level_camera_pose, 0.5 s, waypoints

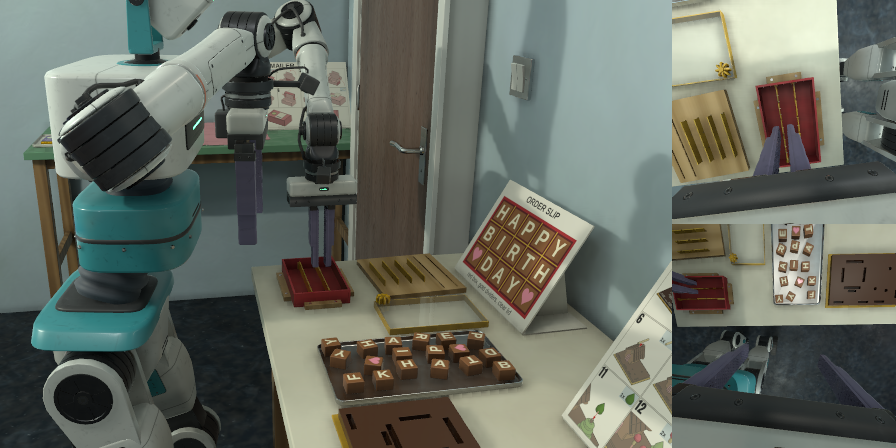R -118 317 935, 0 100 0, 5 0 -100, 128. L -22 505 1247, 0 100 0, -98 0 -21, 14. Base. Camera 562, 0 33 95, 100 -2 0
R470579484500600500505500400128 L495626562500600500402500479014 B500500500

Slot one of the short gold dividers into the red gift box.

L543627574500600500403500474014
